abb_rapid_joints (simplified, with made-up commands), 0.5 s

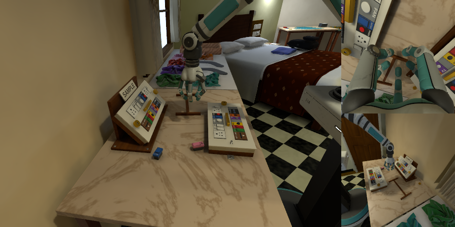R joints 20 33 97 0 50 4, 584 -191 928, -1 0 -100, 91 -41 -1, 42, tips 0 -29 147, 27 -9 147, 17 23 146, -17 24 146, -28 -9 147. Torso joints 669. Base. Camera 541 583 1294, 17 -84 -51, -99 -17 -5
MoveAbsJ [20.0,32.8,97.3,-0.3,50.2,4.1], v10, fine, tool0;
g_MoveTo 42.0;
Set_thumb [0.0,-29.0,146.6];
Set_index [27.1,-9.0,146.9];
Set_middle [17.2,23.3,146.3];
Set_ring [-16.6,23.9,146.3];
Set_little [-27.9,-8.8,146.6];
Set_torso [669.1];
Set_base [0.0,0.0,0.0];

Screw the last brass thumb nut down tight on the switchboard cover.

MoveAbsJ [14.4,37.7,87.0,0.2,55.2,-32.5], v200, fine, tool0;
g_MoveTo 42.3;
Set_thumb [0.0,-29.5,146.5];
Set_index [27.0,-8.8,146.9];
Set_middle [17.3,23.6,146.0];
Set_ring [-16.6,23.7,146.3];
Set_little [-28.5,-8.9,146.2];
Set_base [-0.1,0.1,0.0];
